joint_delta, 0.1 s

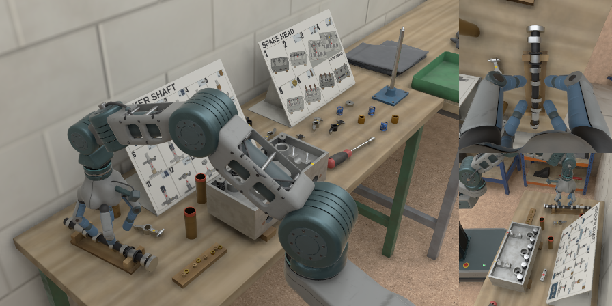R joints 27 -27 49 68 0 63 -41, 700 -77 91, 0 0 -100, 76 65 0, 55, tips 0 -37 157, 37 0 158, 0 37 158, -37 0 158. Torso joints 593. Base. Camera 38 570 908, 38 -73 -57, -89 -46 -1

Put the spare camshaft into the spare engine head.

R500499521508500470501501t500500500i500500500m500500500r500500500 B500500500
